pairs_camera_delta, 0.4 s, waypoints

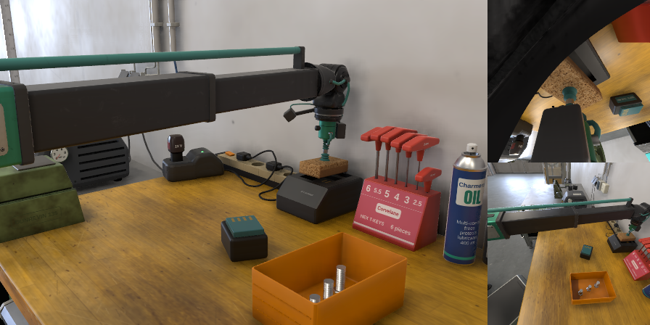R 195 -6 1197, -4 97 23, 23 24 -94, 0. Camera 444, -1 -96 -27

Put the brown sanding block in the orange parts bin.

position x=-76 y=-16 z=-92 rotation rx=+0.8 ry=-4.9 rz=-2.1
